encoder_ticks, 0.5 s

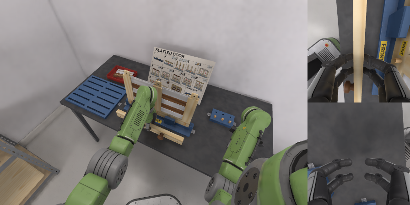R joints 44 -16 45 81 122 138 -50, 335 -469 802, -5 -7 -100, -67 74 -2, 25, tips 18 -20 131, 18 20 131, -18 20 130, -18 -20 131. L joints -29 7 55 35 139 120 -47, 515 -43 817, 1 0 -100, 82 -57 1, 15, tips 18 15 145, 18 -16 146, -18 -16 146, -18 15 146. Torso joints 692. Base. Head -9 52. Camera 108 -13 1532, 61 -9 -78, -15 -99 0
2544,1863,2556,2969,3437,3623,1475,25,18,-20,131,18,20,131,-18,20,130,-18,-20,131,1718,2127,2677,2451,3631,3409,1518,15,18,15,145,18,-16,146,-18,-16,146,-18,15,146,692,0,0,2048,1950,2635

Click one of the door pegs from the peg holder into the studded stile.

2494,2076,2449,2812,3528,3573,1362,25,18,-21,130,18,20,131,-18,19,131,-18,-20,131,1716,2151,2894,2338,3485,3634,1373,1,18,-16,127,18,28,116,-18,28,116,-18,-28,116,690,0,0,2048,1950,2635
